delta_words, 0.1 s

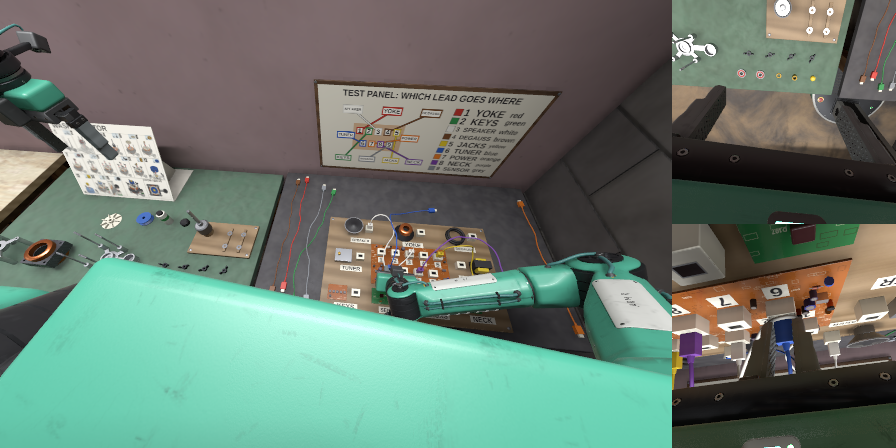R 182 712 268, 8 73 68, -99 1 11, 17. L -503 297 364, 0 100 0, 98 0 -20, 110. Base. Camera 763, 0 85 53, 100 0 0

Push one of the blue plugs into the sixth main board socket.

R left 1 tipaway 0 open 13 L right 0 tipaway 0 B500500500
